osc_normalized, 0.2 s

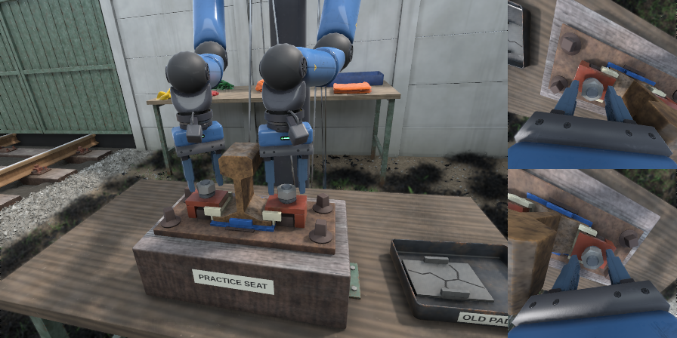R 575 -74 224, 0 0 -100, 58 -82 0, 50. L 574 101 224, 0 0 -100, 23 -97 0, 50. Base. Camera 1072 192 486, -87 -27 -40, -27 96 -7

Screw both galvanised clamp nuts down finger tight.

[0.006, -0.001, 0.066, 0.000, 0.000, 0.000, -0.06, -0.005, 0.000, 0.067, 0.000, 0.000, 0.000, -0.05, 0.000, 0.000, 0.000]
